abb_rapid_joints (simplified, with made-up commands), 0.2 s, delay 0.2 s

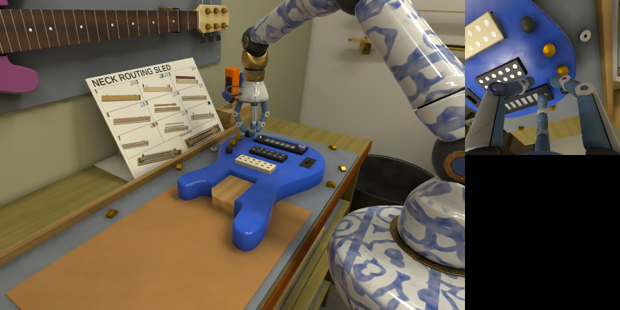R joints 18 41 -6 79 4 61 29, 567 -199 107, -1 0 -100, 60 -80 -1, 30, tips 0 -23 147, 20 12 146, -20 11 147. Torso joints 592. Base. Camera 139 558 459, 49 -75 -45, -83 -56 3
MoveAbsJ [17.8,40.7,-5.5,78.7,3.9,61.4,29.2], v10, fine, tool0;
g_MoveTo 29.9;
Set_thumb [0.0,-23.2,146.5];
Set_index [19.7,11.8,146.3];
Set_middle [-19.7,11.3,146.6];
Set_torso [592.5];
Set_base [0.0,0.0,0.0];

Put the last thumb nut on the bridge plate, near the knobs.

MoveAbsJ [10.4,47.4,-15.1,68.0,12.0,66.2,71.6], v300, fine, tool0;
g_MoveTo 30.0;
Set_thumb [0.0,-23.3,146.5];
Set_index [20.0,11.3,146.4];
Set_middle [-20.0,11.5,146.7];
